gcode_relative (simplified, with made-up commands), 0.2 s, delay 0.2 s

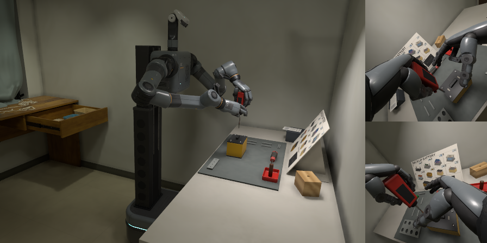R 468 -84 264, 6 87 -49, 99 -11 -9, 90, tips 17 -7 124, 28 100 125, 6 100 125, -13 40 66. L 484 -21 293, 1 -1 -100, -92 38 -1, 36, tips 13 -21 123, 26 -72 125, 6 -75 125, -14 -67 121. Base. Camera 654 -1564 613, -31 91 -28, 94 33 3

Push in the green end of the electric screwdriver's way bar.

T1 G91 G1 X0.8 Y22.4 Z-11.2
T2 G91 G1 X0.0 Y0.0 Z0.0 A0.0 B0.0 C0.0 S20.9
